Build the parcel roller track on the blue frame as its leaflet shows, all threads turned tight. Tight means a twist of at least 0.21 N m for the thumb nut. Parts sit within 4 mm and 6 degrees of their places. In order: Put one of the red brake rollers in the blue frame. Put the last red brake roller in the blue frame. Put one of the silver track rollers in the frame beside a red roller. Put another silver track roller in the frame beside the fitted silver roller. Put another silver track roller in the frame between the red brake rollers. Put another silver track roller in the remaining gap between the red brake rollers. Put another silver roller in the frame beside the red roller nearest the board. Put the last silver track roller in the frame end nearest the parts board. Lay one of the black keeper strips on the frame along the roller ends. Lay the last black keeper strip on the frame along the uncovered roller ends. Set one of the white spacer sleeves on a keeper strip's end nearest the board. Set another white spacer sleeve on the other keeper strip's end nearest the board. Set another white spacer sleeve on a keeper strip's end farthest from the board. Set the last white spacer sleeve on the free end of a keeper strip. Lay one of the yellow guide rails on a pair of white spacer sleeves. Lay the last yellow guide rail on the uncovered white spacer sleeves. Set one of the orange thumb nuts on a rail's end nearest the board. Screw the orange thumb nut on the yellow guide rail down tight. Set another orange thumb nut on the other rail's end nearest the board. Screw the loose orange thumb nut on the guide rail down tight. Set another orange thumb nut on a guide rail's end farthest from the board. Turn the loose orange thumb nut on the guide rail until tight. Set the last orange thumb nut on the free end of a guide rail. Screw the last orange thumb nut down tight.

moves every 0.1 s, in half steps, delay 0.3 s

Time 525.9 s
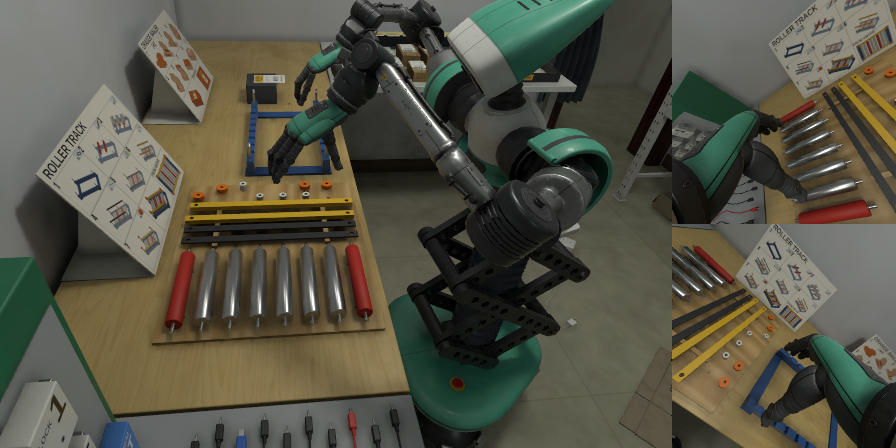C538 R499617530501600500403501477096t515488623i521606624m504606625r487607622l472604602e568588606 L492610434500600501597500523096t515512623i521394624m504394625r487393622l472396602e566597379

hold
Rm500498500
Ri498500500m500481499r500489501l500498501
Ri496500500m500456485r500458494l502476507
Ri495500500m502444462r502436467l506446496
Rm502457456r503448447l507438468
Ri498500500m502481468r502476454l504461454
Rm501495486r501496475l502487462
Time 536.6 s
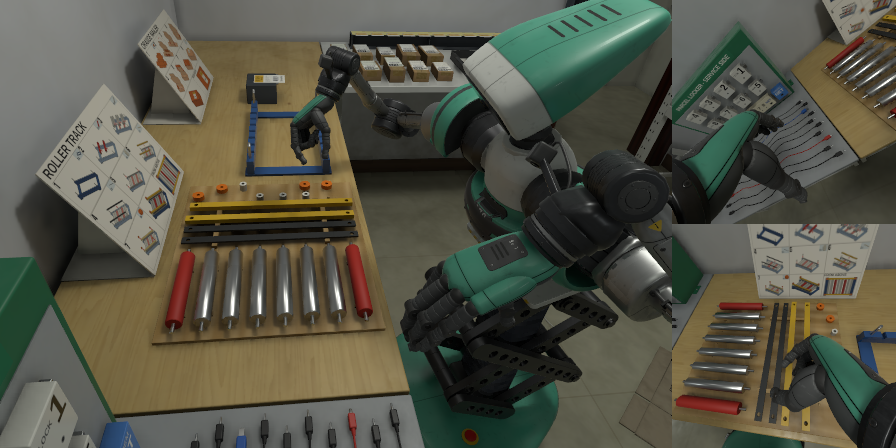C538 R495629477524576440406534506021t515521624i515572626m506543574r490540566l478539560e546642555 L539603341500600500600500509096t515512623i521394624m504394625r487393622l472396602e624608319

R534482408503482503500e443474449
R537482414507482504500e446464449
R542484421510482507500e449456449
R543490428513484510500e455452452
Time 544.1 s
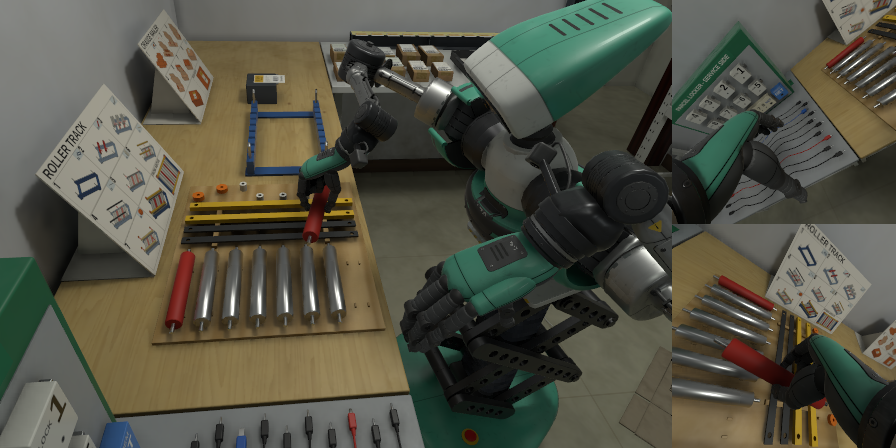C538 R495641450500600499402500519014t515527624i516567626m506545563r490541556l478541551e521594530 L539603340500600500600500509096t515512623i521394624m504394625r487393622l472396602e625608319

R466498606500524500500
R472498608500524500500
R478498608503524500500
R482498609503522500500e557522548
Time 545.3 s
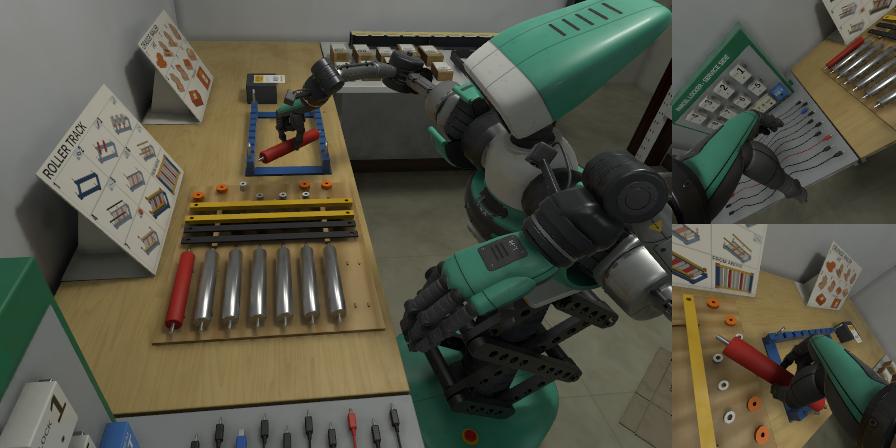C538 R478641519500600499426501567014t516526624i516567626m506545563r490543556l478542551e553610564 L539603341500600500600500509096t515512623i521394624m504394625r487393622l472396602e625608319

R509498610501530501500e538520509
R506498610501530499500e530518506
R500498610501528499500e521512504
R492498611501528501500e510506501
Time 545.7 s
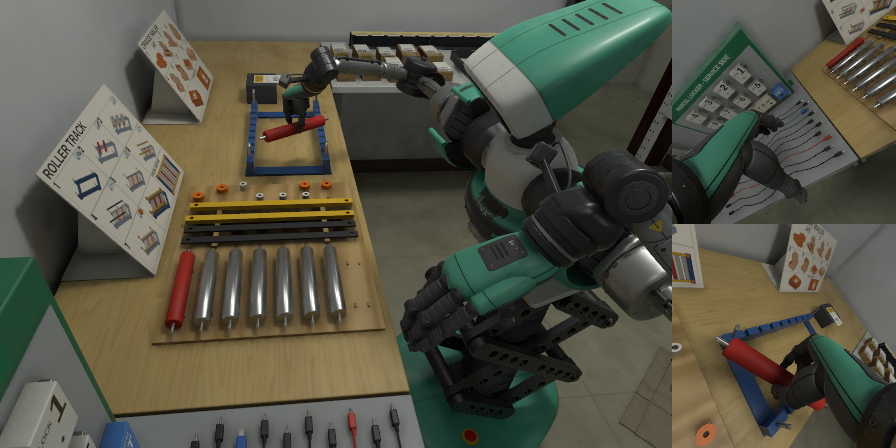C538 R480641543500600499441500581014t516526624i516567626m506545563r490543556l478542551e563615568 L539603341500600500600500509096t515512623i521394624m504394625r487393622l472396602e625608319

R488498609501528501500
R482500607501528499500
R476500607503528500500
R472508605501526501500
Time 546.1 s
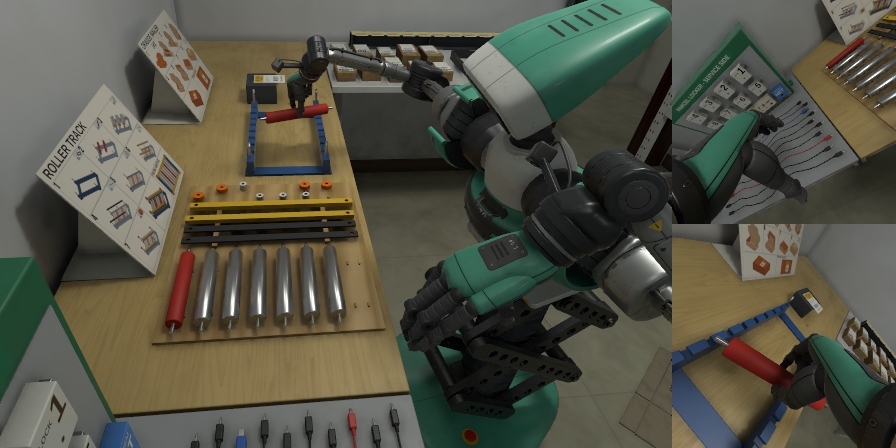C538 R479641567500600499460501592014t516526624i516567626m506545563r490543556l478542551e568618570 L539603341500600500600500509096t515512623i521394624m504394625r487393622l472396602e624608319

R472520600501526501500
R476538584501522501500
R479552566501516501500
R486558541501510501500
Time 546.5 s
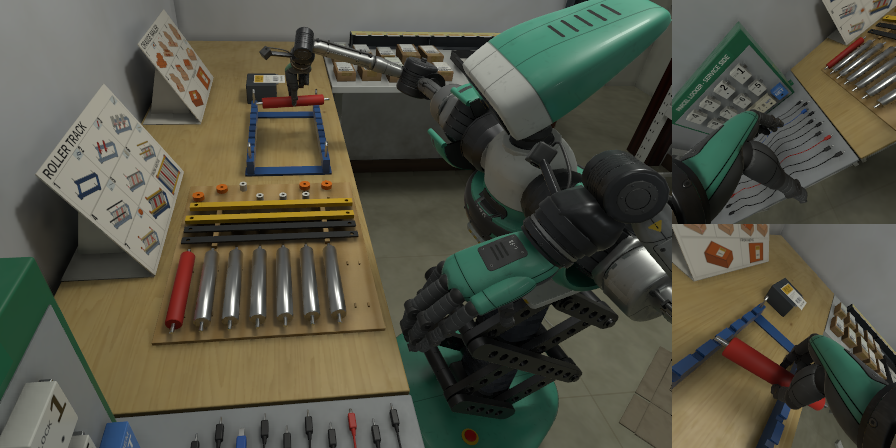C538 R474643591500600499479501598014t516526624i516567626m506545563r490543556l478542551e564616569 L539603341500600500600500509096t515512623i521394624m504394625r487393622l472396602e624608319

R491556521501506501500
R496544507
R499528501
R501514499501500501500
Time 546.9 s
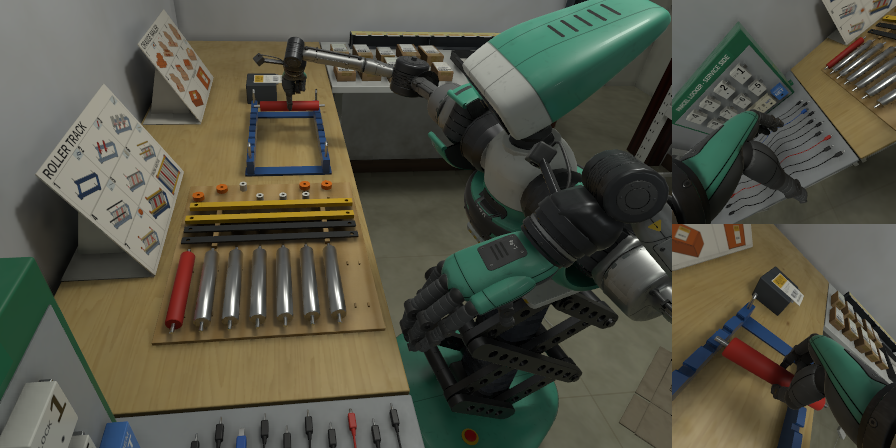C538 R471655603501600499490501600014t516526624i516567626m506545563r490543556l478542551e558614567 L539603341500600500600500509096t515512623i521394624m504394625r487393622l472396602e624608319

hold
R499498499
hold
hold
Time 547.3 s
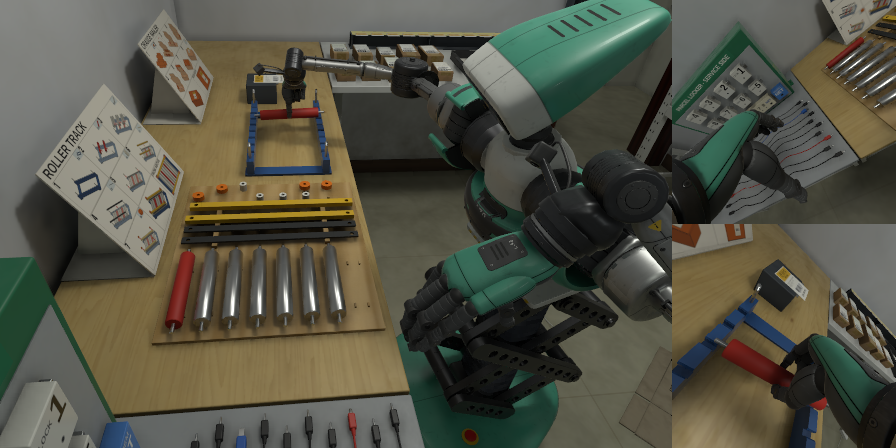C538 R470660604500600499491501600014t515526624i516567626m506545563r490543556l478542551e558615567 L539603341500600500600500509096t515512623i521394624m504394625r487393622l472396602e624608319

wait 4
R501496499
hold
hold
hold
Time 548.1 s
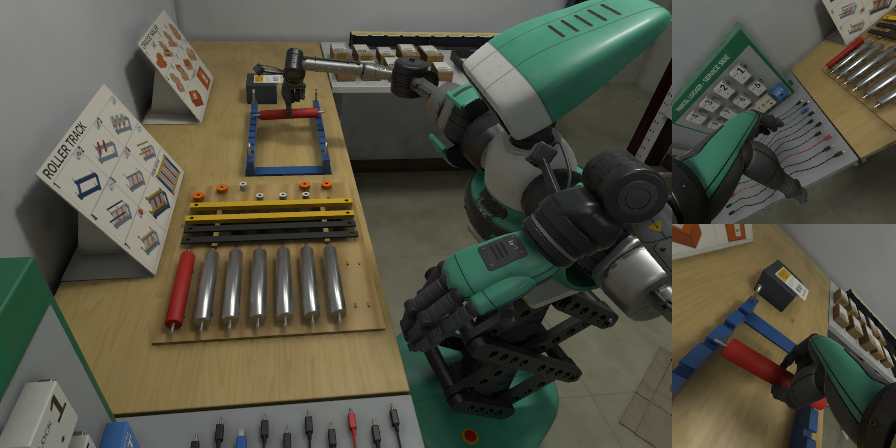C538 R470660604500600499491501600014t515526624i516567626m506545563r490543556l478542551e558615567 L539603341500600500600500509096t515512623i521394624m504394625r487393622l472396602e624608319

R493502496500502503500
R487508490499502507500
R490514490
R496516496500500503500
R497514497
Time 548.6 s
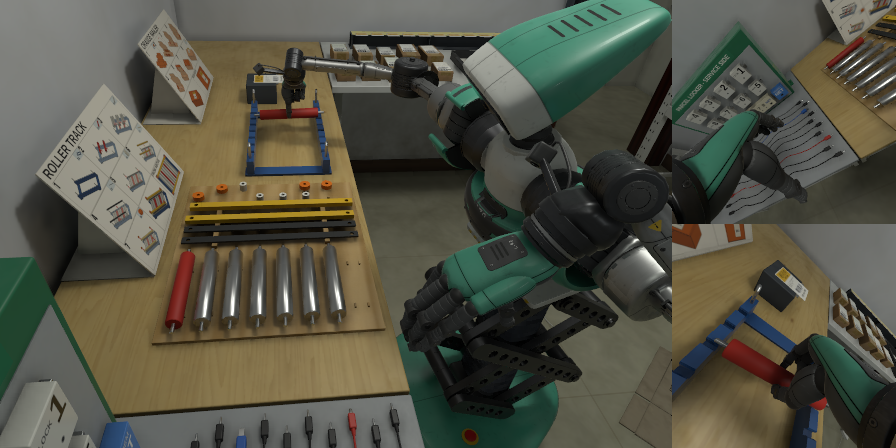C538 R469660604499600499492500600014t515526624i516567626m506545563r490543556l478542551e558615567 L539603341500600500600500509096t515512623i521394624m504394625r487393622l472396602e624608319

R500512497
R501508499
hold
hold
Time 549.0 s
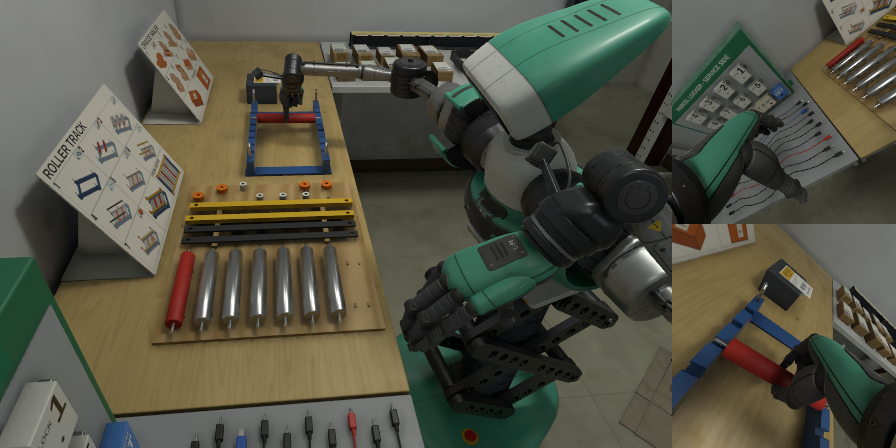C538 R468664602496600499492501600014t515526624i516567626m506545563r490543556l478542551e557615566 L539603341500600500600500509096t515512623i521394624m504394625r487393622l472396602e624608319

hold
R500498500t501512497i501488497
Rt501500500i500499500
Rt500499500i500501500
Rt500499500i500502500
Rt500498500i500502500
R500498500t500498500i500502500
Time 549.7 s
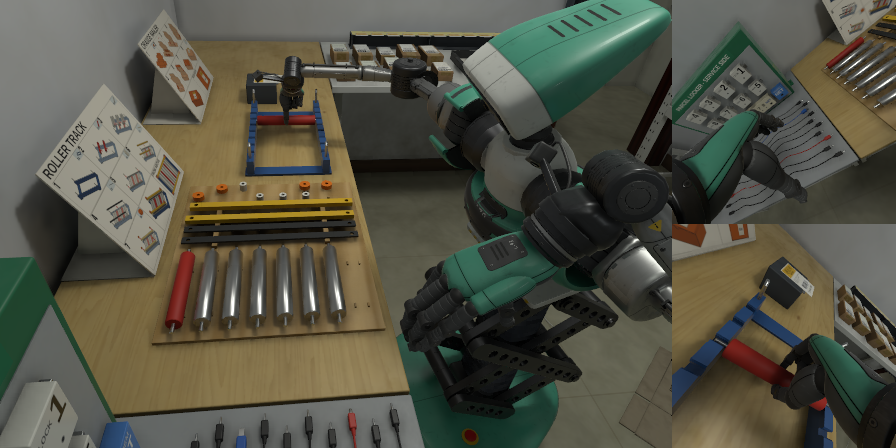C538 R468665602496600499492501600016t515526625i515568626m506545563r490543556l478542551e557615566 L539603341500600500600500509096t515512623i521394624m504394625r487393622l472396602e624608319

Rt500496500i500503500m500499504r500498504l500499502
Rt500497500m500498507l501498505
Rt500499500m500499509r500498507l500499504
Rr500500504
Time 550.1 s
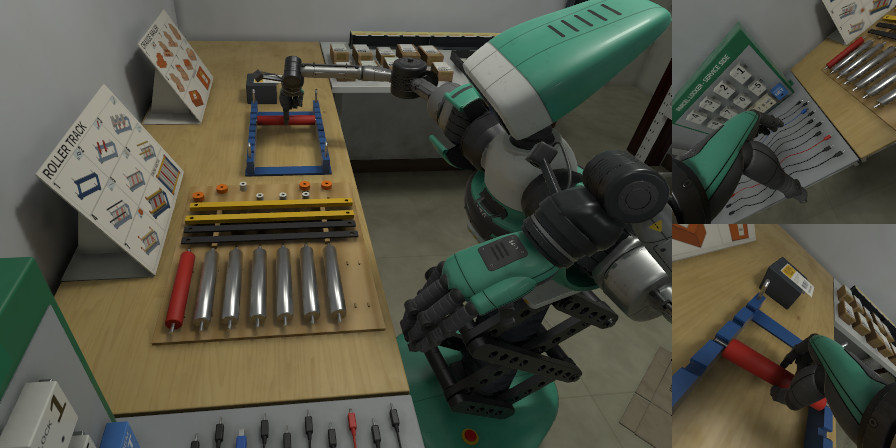C538 R468665602496600499492501600019t515523625i515570626m506545563r490543556l478542551e557615566 L539603341500600500600500509096t515512623i521394624m504394625r487393622l472396602e624608319

Rm500501504r500500504l500500502
Rr500500502
Rm500500502r500500502
Rr500500502l500500502
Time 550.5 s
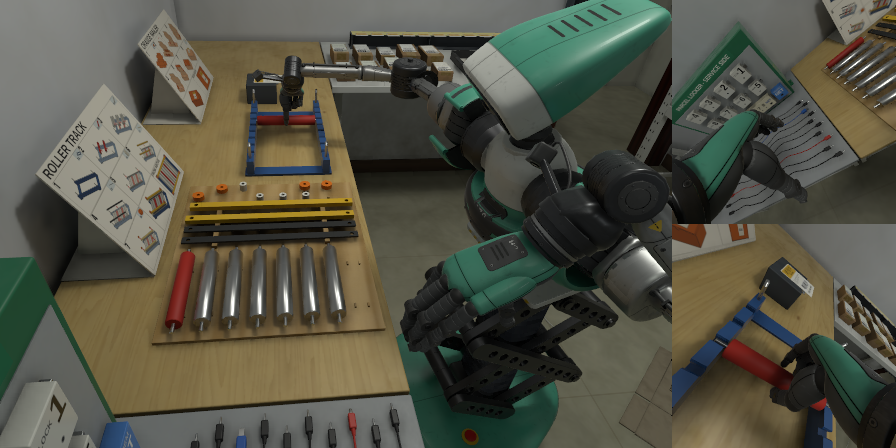C538 R468665602496600499492501600022t515521625i515573626m506543572r490541562l478540556e557615566 L539603341500600500600500509096t515512623i521394624m504394625r487393622l472396602e624608319

R500498500
R500496500r500499501
R500484500r500499501l501500501
R500468500
R501450499
R501434499l500499501
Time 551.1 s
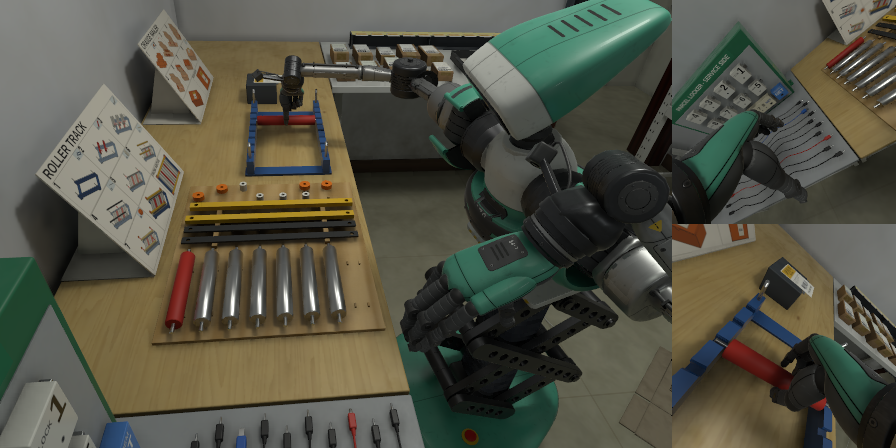C538 R468665602496600499492501600022t515521625i515573626m506543574r490541565l478540559e557615566 L539603341500600500600500509096t515512623i521394624m504394625r487393622l472396602e624608319

R497426486500496500500
R492428459500490500500
R484444430500484500500
R479472406500478500500
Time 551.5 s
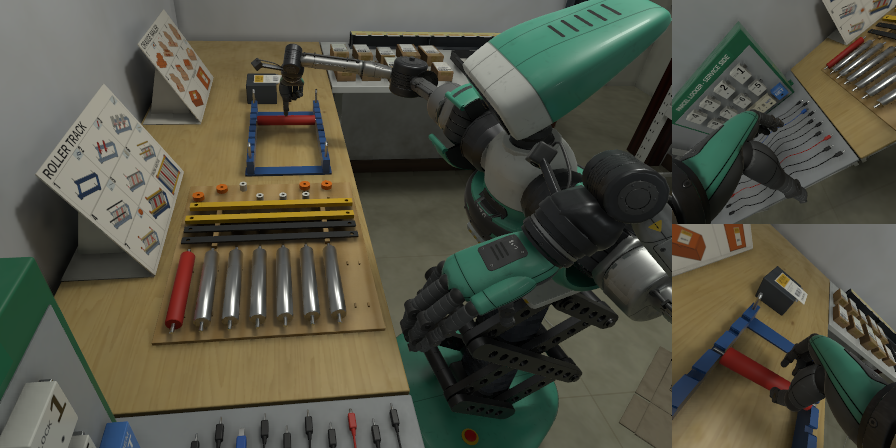C538 R468655602496600499492501600022t515521625i515573626m506543574r490540566l479540559e557614566 L539603341500600500600500509096t515512623i521394624m504394625r487393622l472396602e624608319

R476492395500474500500
R476500392500472497500
R476500389499472499500
R476500389500474500500
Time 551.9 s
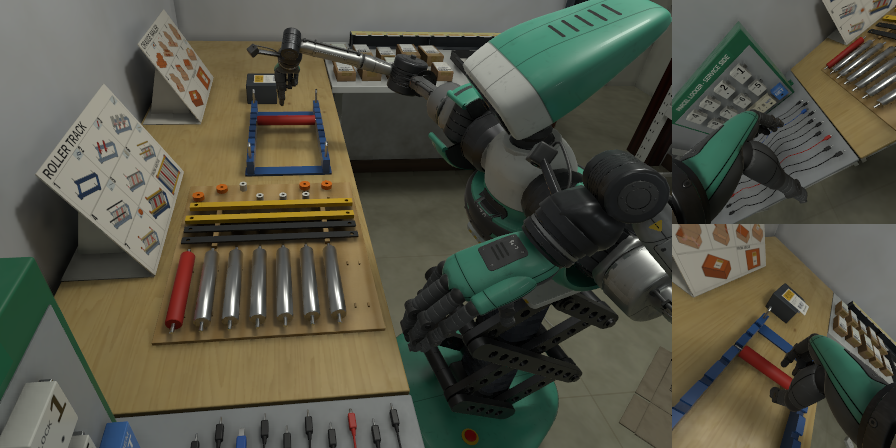C538 R465643588496600499480500598022t515521625i515573626m506543574r490540566l478539560e556613566 L539603340500600500600500509096t515512623i521394624m504394625r487393622l472396602e624608319

R477500390500474500500
R477500390499472499500
R477500390499472499500e467488483
R476500392500474500500e463484478
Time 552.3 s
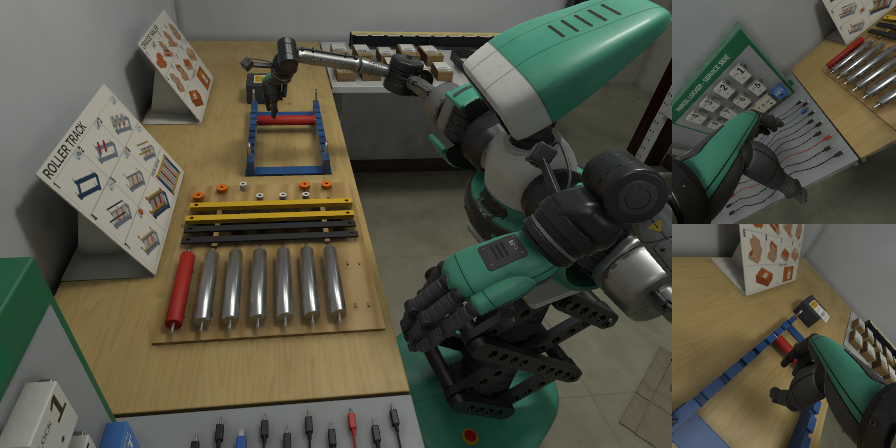C538 R460643564496600499461500592022t515521625i515573626m506543574r490540566l478539560e552612564 L539603341500600500600500509096t515512623i521394624m504394625r487393622l472396602e624608319

R476498392500474500500e461484474
R477500390500472500500e457486470
R477500390500472500500
R477498390499474499500
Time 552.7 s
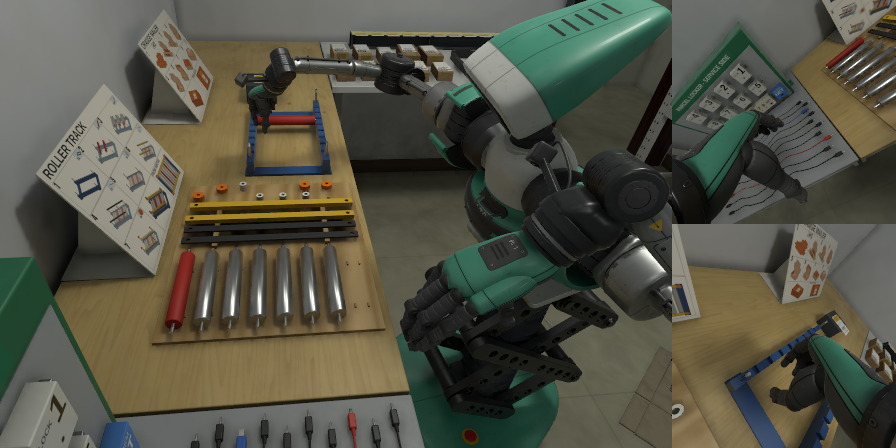C538 R455643541497600499443499582022t515521625i515573626m506543574r490540566l478539560e545610560 L539603341500600500600500509096t515512623i521394624m504394625r487393622l472396602e625608319

R476498392499474499500
R476500392500472500500
R477500390500472500500
R477500390499474501500e457486446
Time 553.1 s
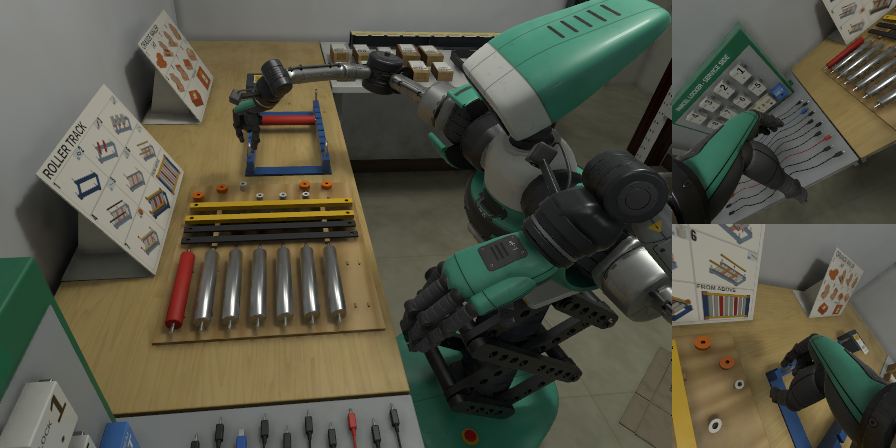C538 R449643517498600499428500569022t515521625i515573626m506543574r490540566l478539560e536607553 L539603341500600500600500509096t515512623i521394624m504394625r487393622l472396602e624609319

R479498392499474501500
R479498392500472500500
R479500392500472500500
R476500392500474500500
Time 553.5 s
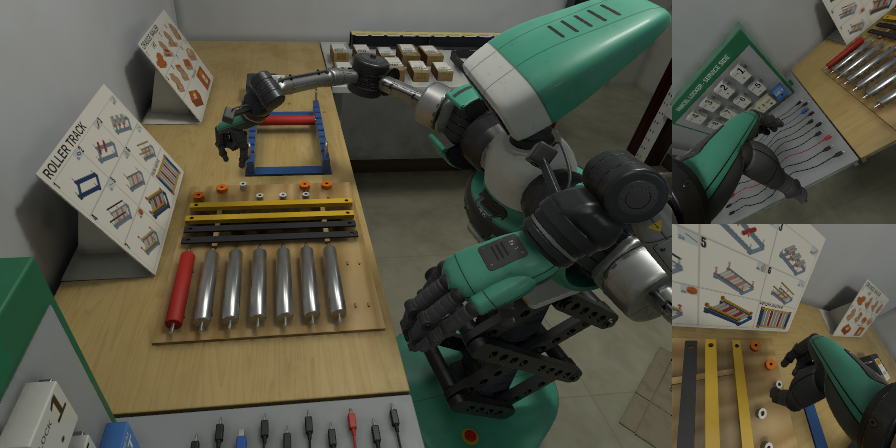C538 R444643493499600499415500553022t515521625i515573626m506543574r490540566l478539560e526605542 L539603341500600500600500509096t515512623i521394624m504394625r487393622l472396602e624608319

R476498392499474501500e468492426
R479500392499474501500e474492426
R479500392499474501500e477498420
R477500393500472500500e481502416
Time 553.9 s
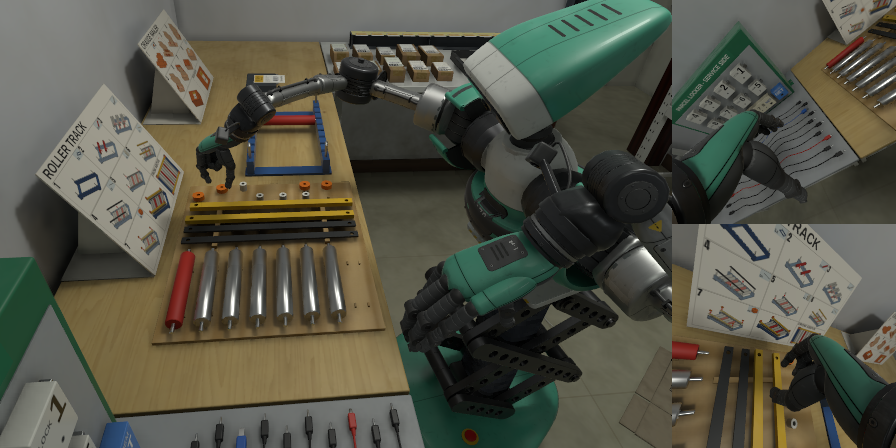C538 R439643470500600499406500535022t515521625i515573626m506543574r490540566l478539560e517604527 L539603341500600500600500509096t515512623i521394624m504394625r487393622l472396602e625608319

R476502392501472501500e488504411
R477508393500474503500e490508405
R479518400499476501500e497514407
R482534411499478501500e503520415
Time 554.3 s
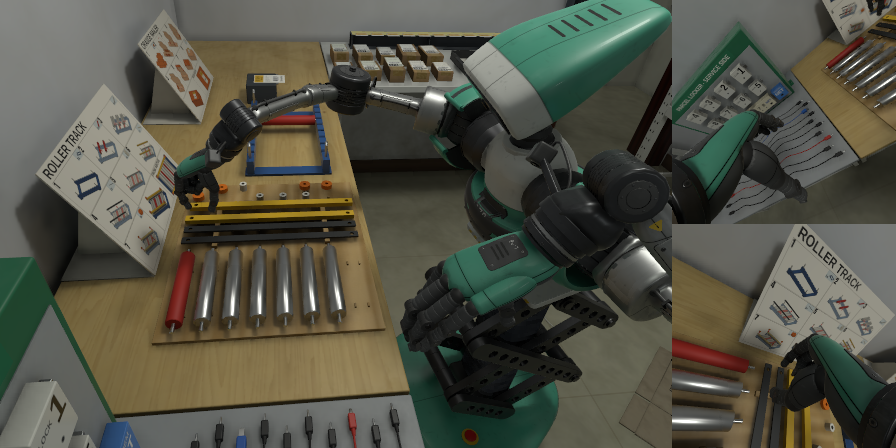C538 R434643446500600499401500515022t515521625i515573626m506543574r490540566l478539560e512603510 L539603341500600500600500509096t515512623i521394624m504394625r487393622l472396602e624608319

R485546431499484501500
R489552456500490500500
R492546479500494503500
R498536493
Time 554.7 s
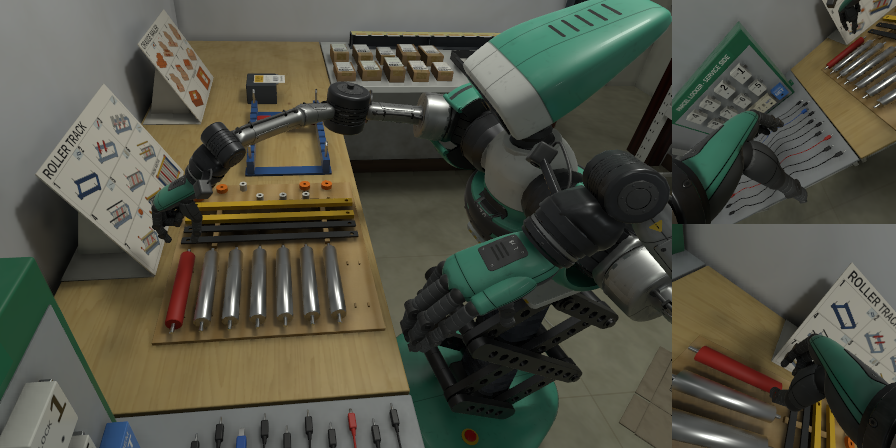C538 R430647424500600500400500496022t515521625i515573626m506543574r490540566l478539560e512606489 L539603340500600500600500509096t515512623i521394624m504394625r487393622l472396602e624608319

R500522500499500501500
hold
hold
hold
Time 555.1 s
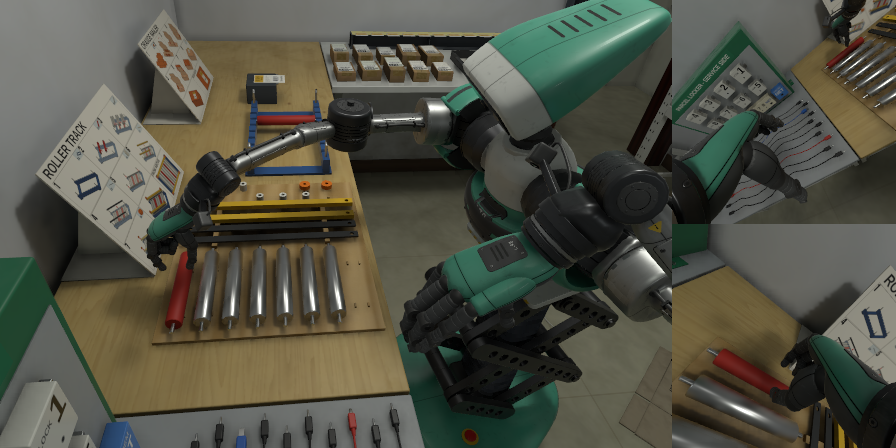C538 R428656417500600500400500491022t515521625i515573626m506543574r490540566l478539560e512611482 L539603340500600500600500509096t515512623i521394624m504394625r487393622l472396602e624608319

hold
hold
hold
R500500500
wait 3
R501512496
R504526490
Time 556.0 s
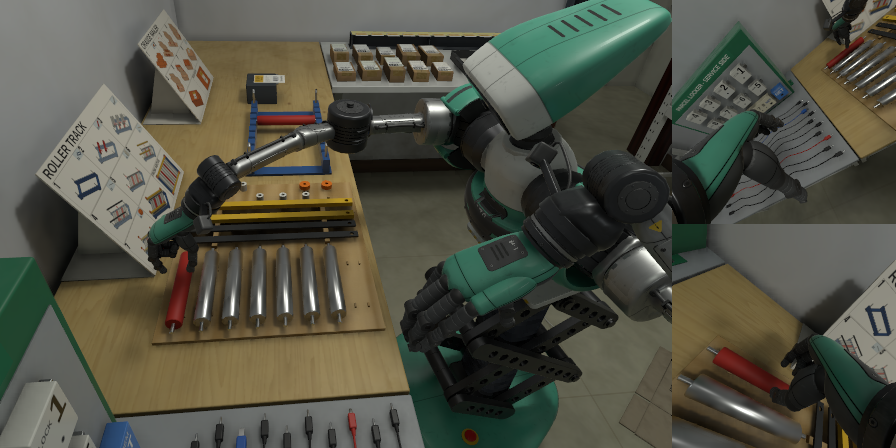C538 R428658418500600500400500491022t515521625i515573626m506543574r490540566l478539560e512612482 L539603340500600500600500509096t515512623i521394624m504394625r487393622l472396602e624608319

R504536490
R503540494
R501534499500498500500
R500524500
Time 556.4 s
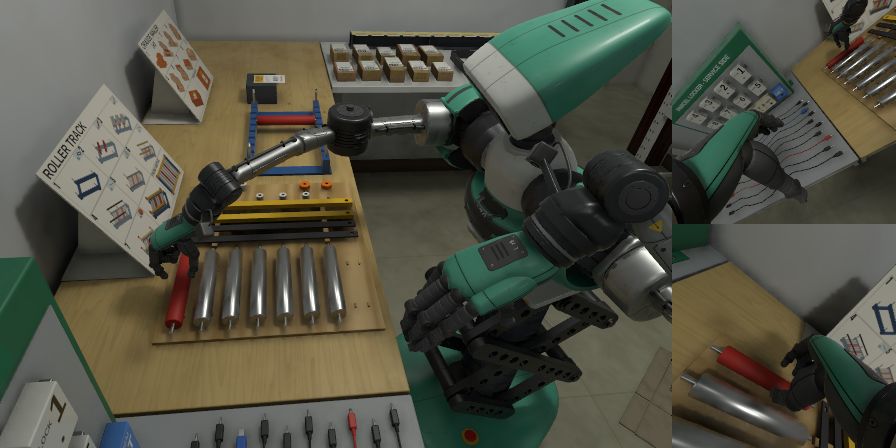C538 R429662416500600500400500491022t515521625i515573626m506543574r490540566l478539560e512613481 L539603340500600500600500509096t515512623i521394624m504394625r487393622l472396602e624608319

R500510500500500500500
R501502499
hold
hold
